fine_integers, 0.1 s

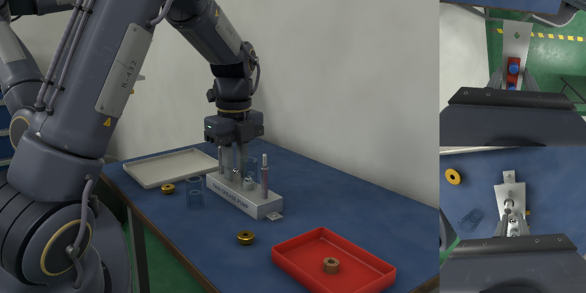R 409 28 49, 0 0 -100, 98 22 0, 21. L 265 485 196, 0 0 -100, -98 -22 0, 43. Base. Camera 130 -674 367, 31 89 -33, 94 -34 -3
40910,2837,4895,19646,24465,-15,2054,26536,48464,19584,24511,-19617,23,4329,0,0,0

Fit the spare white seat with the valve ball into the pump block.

40920,2864,4651,19645,24466,-11,1563,26531,48440,19714,24519,-19624,13,2510,0,-1,0
